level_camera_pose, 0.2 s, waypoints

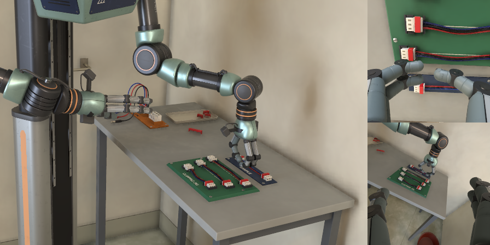R -109 457 1310, 78 29 56, 62 -45 -64, 126, tips 0 -75 146, 12 74 147, -12 74 147. L 218 680 1524, 2 100 -1, -46 2 89, 15, tips 0 16 130, 12 -15 131, -12 -15 131. Base. Camera 736, 2 34 94, 100 -6 0
R473614577578529556562455436126t500500500i500500500m500500500 L554670631502600499454502589015t500500500i500500500m500500500 B500500500

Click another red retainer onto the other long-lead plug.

R473614578578529555562455436126 L554668638515599493455513588015
